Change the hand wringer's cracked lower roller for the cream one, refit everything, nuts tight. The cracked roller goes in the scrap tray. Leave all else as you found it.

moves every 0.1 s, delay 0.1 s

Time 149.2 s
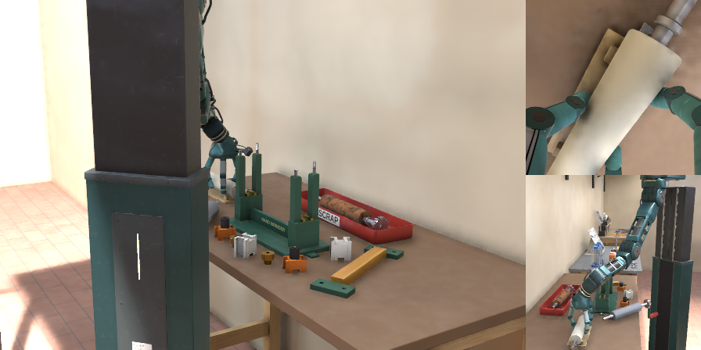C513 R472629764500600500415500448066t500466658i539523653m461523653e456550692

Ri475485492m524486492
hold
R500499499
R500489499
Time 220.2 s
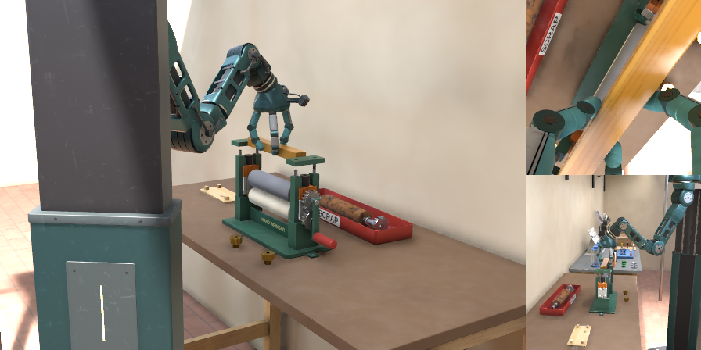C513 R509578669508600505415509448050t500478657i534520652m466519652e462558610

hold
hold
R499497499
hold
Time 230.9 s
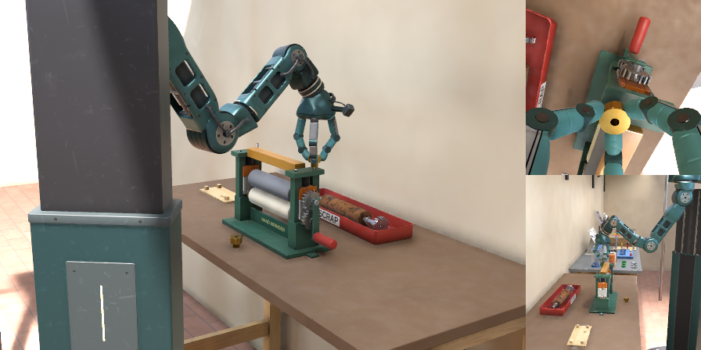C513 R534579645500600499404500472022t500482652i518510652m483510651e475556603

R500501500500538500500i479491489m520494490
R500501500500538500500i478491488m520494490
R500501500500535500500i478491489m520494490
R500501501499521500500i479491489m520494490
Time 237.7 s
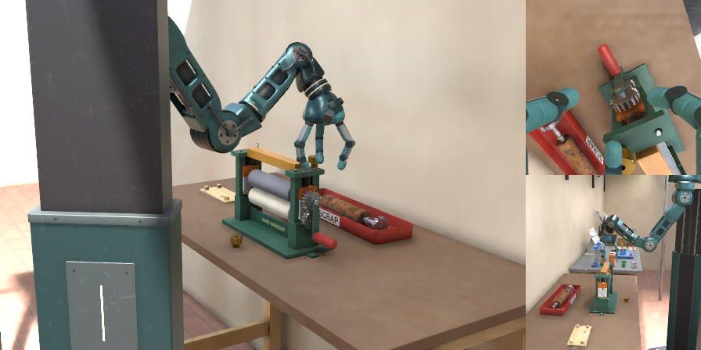C513 R536579628500600500411500546070t500454652i540523653m468519651e476556601

R490501502m494503502
R490501505m493504502
R491501507m491505502
R493501510m490506502
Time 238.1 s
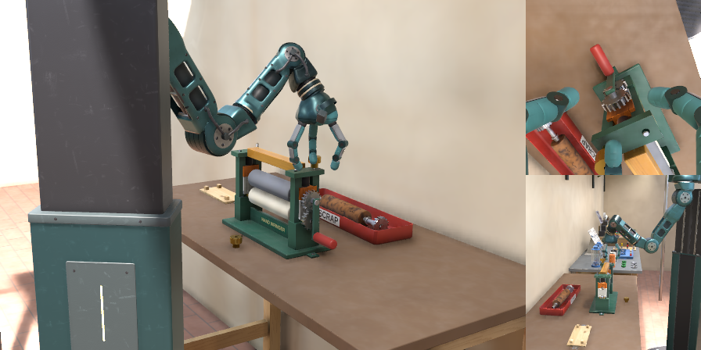C513 R532579628500600500411500546070t500454652i540523653m468519651e474558601

R496501513m488507501
R500501514m487507501
R504502514m486508501
R508501513m486508501
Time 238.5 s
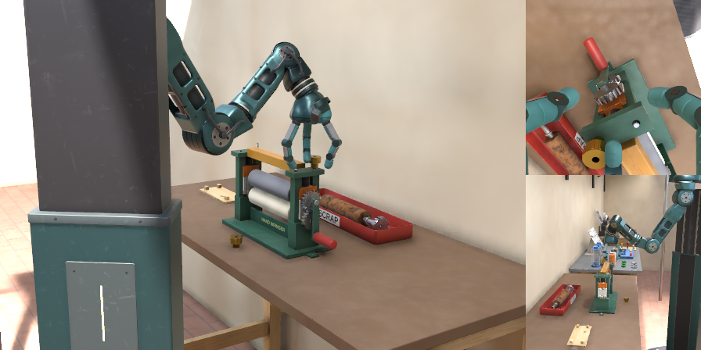C513 R529579632500600500411500545072t500454652i540523653m465520652e473557603

R511500511
R512500507
R510500503m502499500
R509500500m507496500
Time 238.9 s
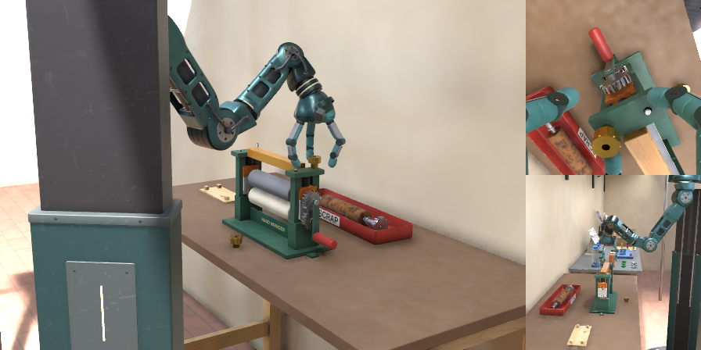C513 R532579636500600499411500545082t500454652i540523653m452528653e475555605

R509499498
R508499496m507496500
R507500493m506496499
R506501491m507496499
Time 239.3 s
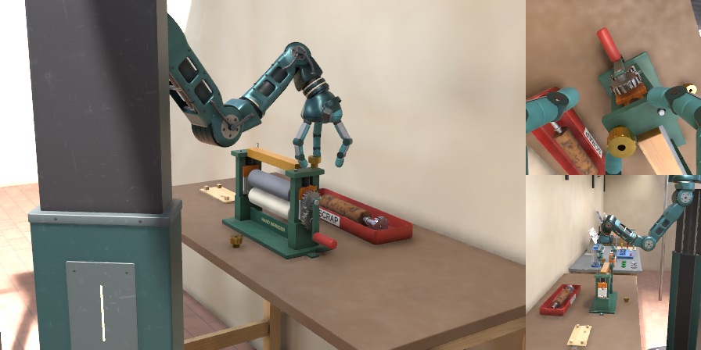C513 R536579636500600500411500545080t500454652i540523653m455526653e478554606

R504500488m508495499
R500500487m509495499
R497500487m510494499
R493500489
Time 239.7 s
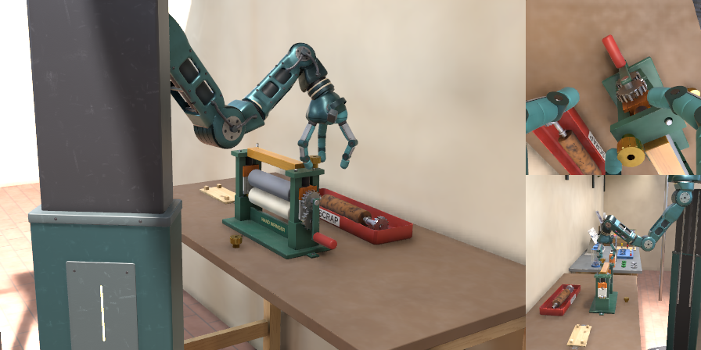C513 R539579632501600500411501546079t500454652i540523653m455526653e478554604

R491500491
R489500493
R488501496
R488501500m498501500
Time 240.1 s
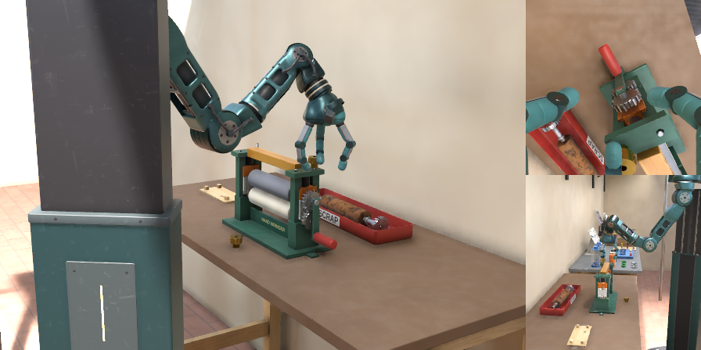C513 R536579628500600500411500546072t500454652i540523653m465520652e476556601

R488501503m496502500
R489501506m494503501
R491501508m492504501
R493501510m491505502
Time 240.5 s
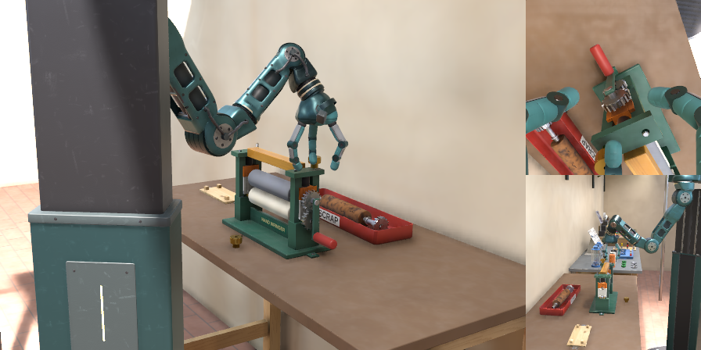C513 R532579628500600500411500546070t500454652i540523653m468519651e474558601

R496502512m489506502
R499502514m488507502
R503502515m485508502
R507501514m484509502
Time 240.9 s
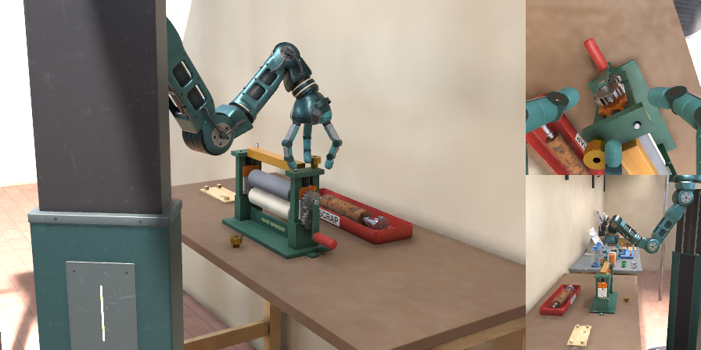C513 R529579632500600500411500545070t500454652i540523653m468519651e473557602

R511501511m486508501
R513501508m491505500
R511500504m499501500
R505499501m506497500
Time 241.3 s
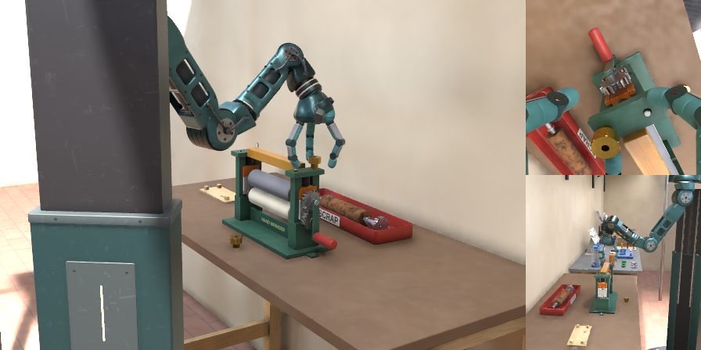C513 R532580636500600499411500545082t500454652i540523653m452528653e475555605

Rm508495500
hold
Rm507496499
R501500499m507496499
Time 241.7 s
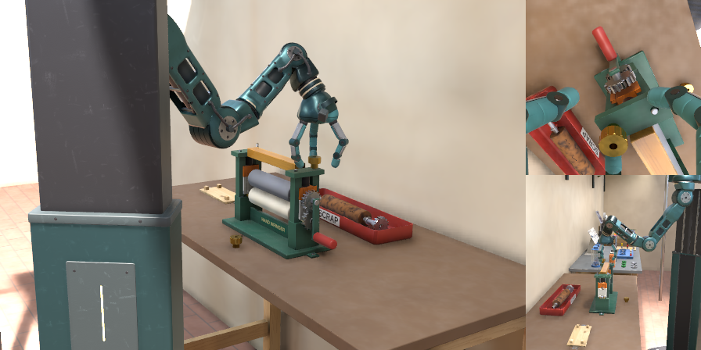C513 R534580637500600500411500546080t500454652i540523653m455526653e476554606

R505500498m507496499
R508500496m507496499
R509499494m508496499
R508500492m508495499
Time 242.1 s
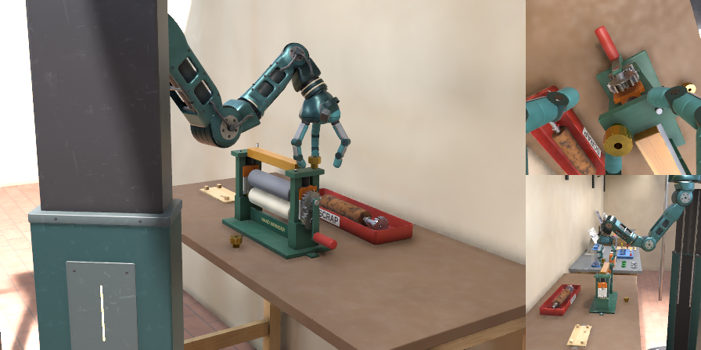C513 R535580637500600500411500545078t500454652i540523653m457525653e477554606

R506500490
R503500488m509495498
R500500487m510494498
R496500487
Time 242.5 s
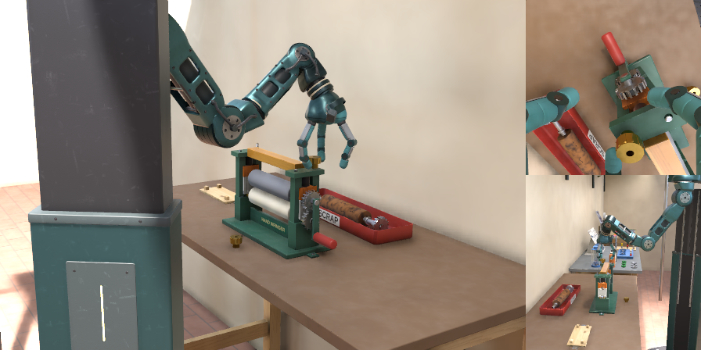C513 R538580634500600500411500546078t500454652i540523653m457525653e478554604

R493500488
R490500490
R489501494m502499501
R489502497m499501501
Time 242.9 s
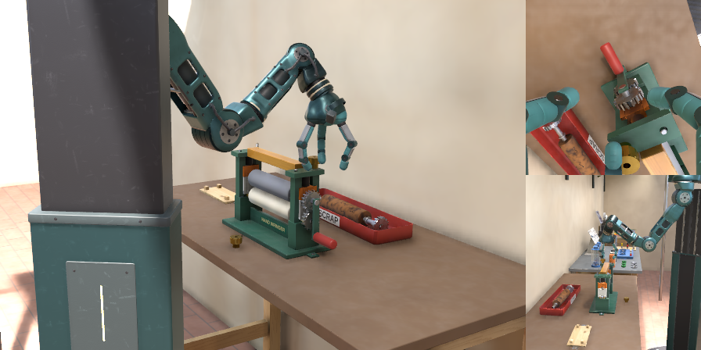C513 R537579629501600500411500546071t500454652i540523653m466519651e477556602

R490501500m497502502
R490501502m495503501
R490501505m493504502
R491501507m491505501
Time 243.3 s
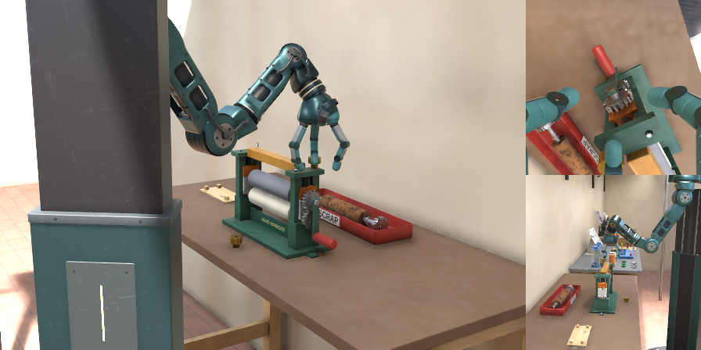C513 R533579628500600500411500546070t500454652i540523653m468518651e474558601

R493501510m490506501
R496501513m488507501
R500501514m487508501
R504501514m485508502
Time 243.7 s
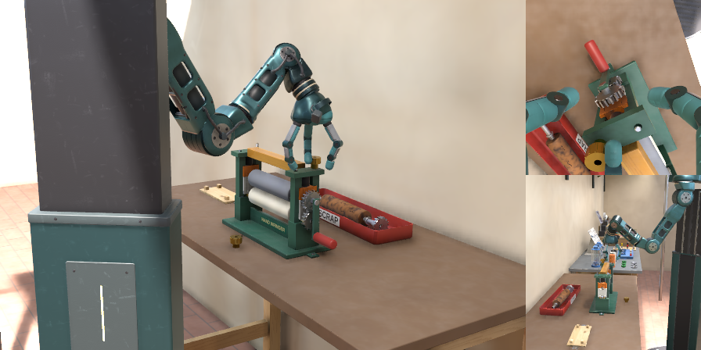C513 R529579631500600500411500546070t500454652i540523653m468519651e473558602

R508501513m486508501
R511501510
R511500507
R510499503m502499500
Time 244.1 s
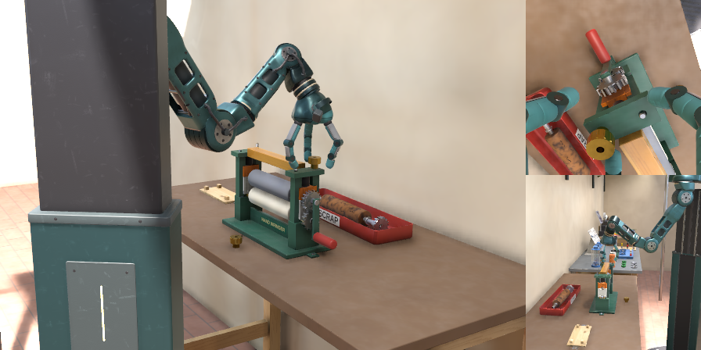C513 R531580636500600499411500545081t500454652i540523653m453527653e474556605

R509499500m507496500
R509500498
R509500496m507496500
R508500494m507496499
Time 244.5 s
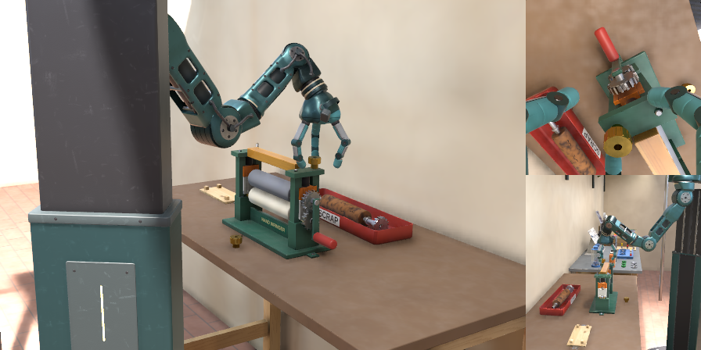C513 R535580636500600500411500545080t500454652i540523653m455526653e477554606

R506500491m507496499
R503500488m508495499
R500500487m509495499
R497500488m510494499
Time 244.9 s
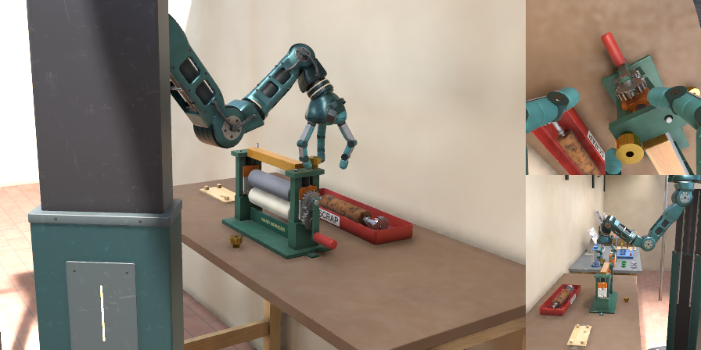C513 R538580634500600500411500546079t500454652i540523653m455526653e478554604

R493500489
R491500491m507496499
R489500493m504498499
R488501496m501500500
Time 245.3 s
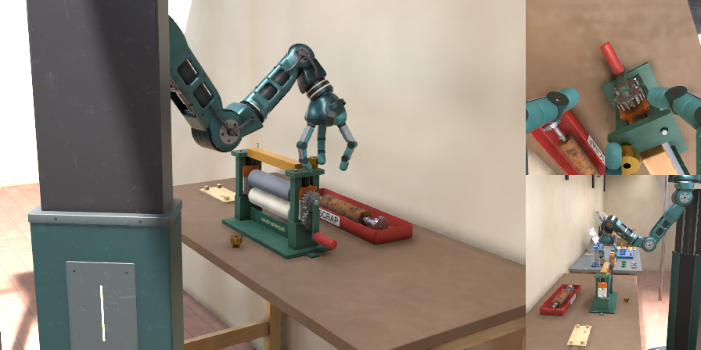C513 R537580629501600500411501546072t500454652i540523653m465520652e477556602

R488501500m498501501
R489501503m495503501
R491501505m494504501
R492501507m492505501
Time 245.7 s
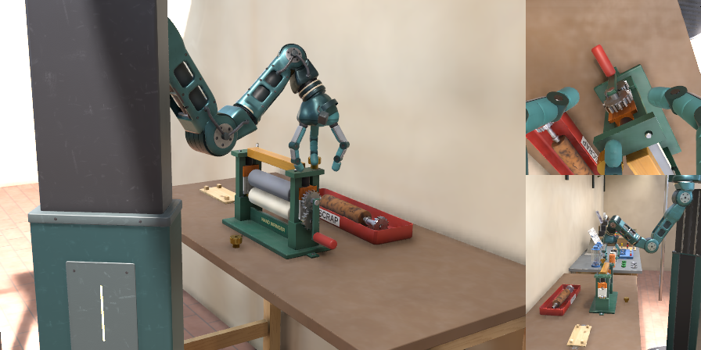C513 R533580628500600500411500546070t500454652i540523653m468518651e474558601

R494501510m490506501
R496501512m488507502
R499501514m486508502
R503501515m485509502
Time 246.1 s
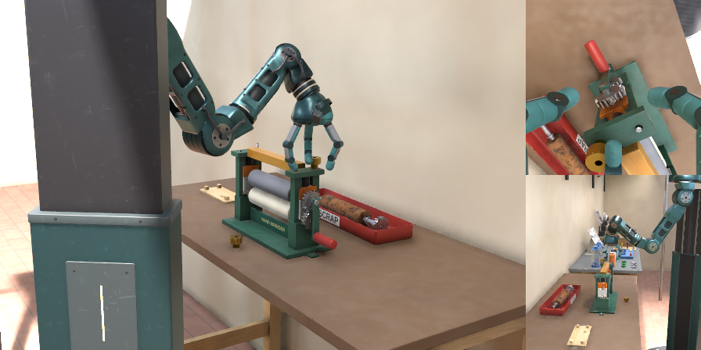C513 R529580630500600500411500546070t500454652i540523653m468518651e473558602

R508501513m485509501
R511501511m489506500
R512500507
R511500504
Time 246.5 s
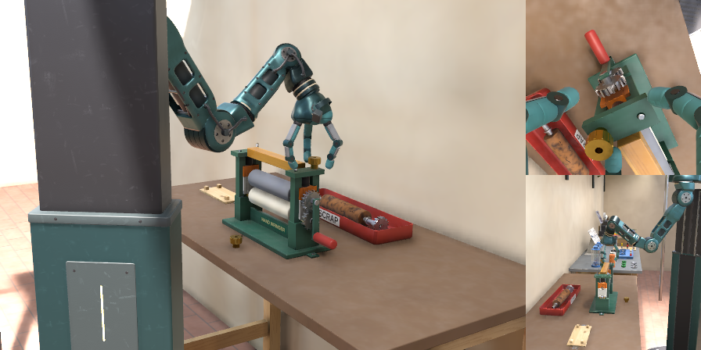C513 R531580636500600500411500545080t500454652i540523653m455526653e474556605

R506500501m505497500
Rm508496500
hold
Rm506497500
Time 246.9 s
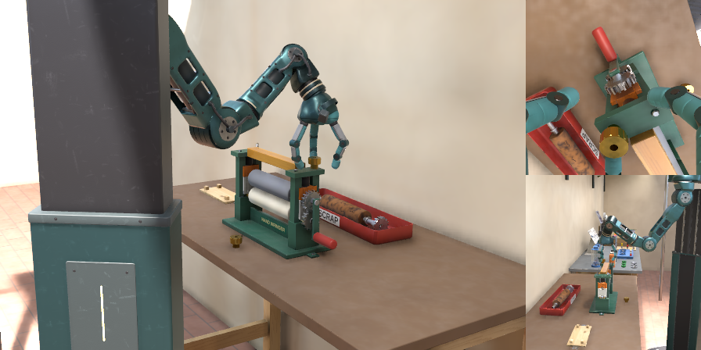C513 R534580637500600500411500545080t500454652i540523653m455526653e476555605

R500500501m506497499
R496499504m506496499
R492499507m506496499
R491499502
